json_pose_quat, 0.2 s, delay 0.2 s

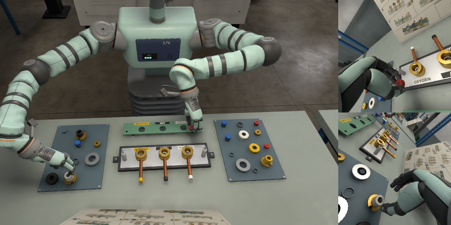R 616 -325 91, 0 1 -100, 31 95 0, 40, tips 13 13 105, 20 66 105, 5 66 105. L 485 104 110, -1 1 -100, -88 -47 1, 12, tips 13 -26 104, 20 -51 105, 6 -50 105. Base. Camera 988 -31 771, -65 7 -75, 7 100 2
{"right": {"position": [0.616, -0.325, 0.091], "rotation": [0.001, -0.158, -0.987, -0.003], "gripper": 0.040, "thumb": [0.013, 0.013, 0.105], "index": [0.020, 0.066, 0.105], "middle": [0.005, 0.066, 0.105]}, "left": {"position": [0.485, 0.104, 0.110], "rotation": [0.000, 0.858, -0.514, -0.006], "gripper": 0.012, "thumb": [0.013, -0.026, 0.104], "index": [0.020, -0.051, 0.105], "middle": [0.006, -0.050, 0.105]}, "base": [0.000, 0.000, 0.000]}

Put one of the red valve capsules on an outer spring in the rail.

{"right": {"position": [0.617, -0.326, 0.086], "rotation": [-0.001, -0.157, -0.988, 0.000]}, "left": {"position": [0.515, 0.005, 0.110], "rotation": [-0.001, 0.894, -0.448, -0.003], "gripper": 0.000, "thumb": [0.014, -0.040, 0.099], "index": [0.019, -0.044, 0.102], "middle": [0.005, -0.042, 0.101]}}
